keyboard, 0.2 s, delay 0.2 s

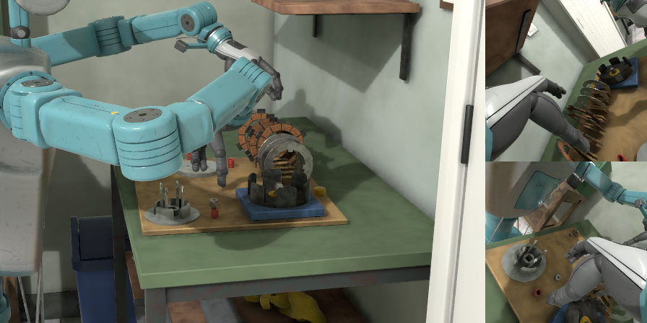R -57 468 1463, -2 100 2, -49 -2 87, 80, tips 15 -1 124, 21 95 125, 4 94 125. L 25 385 1734, 23 97 -13, -83 26 49, 96, tips 15 12 123, 21 -106 124, 4 -106 125. Base. Camera 561, 0 29 96, 100 -1 0

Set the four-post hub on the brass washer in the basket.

R> a20 f3 s6 q8 x1
